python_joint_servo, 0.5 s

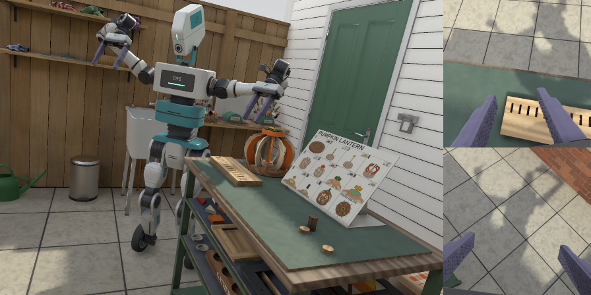R joints 152 51 -112 113 107 -90 66, 443 -250 401, 49 -9 -87, -17 -99 1, 128. L joints 139 80 -121 78 112 -85 -35, 494 508 291, 42 -27 -87, -56 -83 -1, 62. Torso joints 402. Base. Camera 1767 732 459, -94 -24 -24, -28 95 16
right.servo_j([2.657, 0.884, -1.957, 1.967, 1.873, -1.579, 1.149])
right.gripper.move(0.128)
left.servo_j([2.432, 1.388, -2.109, 1.362, 1.948, -1.477, -0.610])
left.gripper.move(0.062)
torso.move(0.402)
base.move(0.000, 0.000, 0.000)

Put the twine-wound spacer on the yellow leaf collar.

right.servo_j([2.658, 0.887, -1.957, 1.969, 1.872, -1.578, 1.149])
left.servo_j([2.432, 1.386, -2.110, 1.363, 1.947, -1.478, -0.609])
base.move(0.000, 0.000, 0.255)
